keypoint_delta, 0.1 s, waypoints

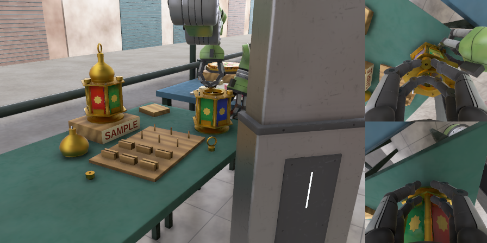R 190 380 1152, -31 93 -20, 54 0 -84, 17, tips 19 -17 147, 18 17 147, -18 17 147, -18 -16 147. L 109 259 1148, -2 99 -13, 99 0 -13, 15, tips 20 15 145, 18 -16 146, -18 -5 141, -18 4 141. Base. Camera 422, 0 34 94, 100 0 0

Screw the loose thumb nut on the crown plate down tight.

R501506498502500500502500500t500500500i500500500m500505503r500500500 L500500500486500502514500500t498467481i504546467m500532477r500468477 B500500500
